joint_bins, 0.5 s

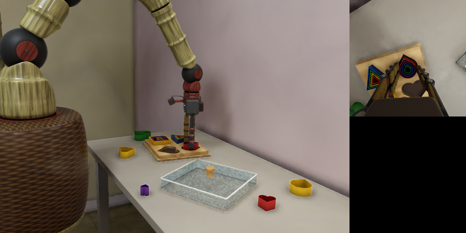R joints -1 34 30 84 0 32 27, 636 13 51, 0 0 -100, -44 -90 0, 52. Torso joints 333. Base. Camera -90 -1054 446, 51 83 -22, 86 -52 2

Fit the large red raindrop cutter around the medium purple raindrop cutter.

128 129 128 127 128 128 128 121 128 128 128 128
